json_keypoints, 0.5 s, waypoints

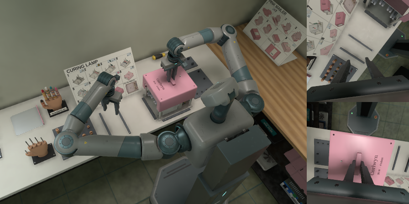R 475 -23 228, 0 0 -100, 1 100 0, 20. L 454 363 186, 0 0 -100, -74 -67 0, 60. Base. Camera -354 589 1464, 49 -30 -82, -47 -88 4
{"right": {"points": [475.7, -23.4, 348.0, 475.1, -43.2, 228.0, 475.4, -3.5, 228.0]}, "left": {"points": [454.3, 363.4, 306.3, 424.4, 336.4, 186.3, 483.7, 390.0, 186.2]}, "base": [0.0, 0.0, 0.000]}

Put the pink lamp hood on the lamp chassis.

{"right": {"points": [476.2, -24.0, 286.7, 475.4, -34.1, 166.7, 475.6, -14.0, 166.7]}, "left": {"points": [454.3, 363.1, 306.3, 424.5, 336.3, 186.4, 483.8, 389.8, 186.2]}, "base": [0.0, -0.1, 0.000]}
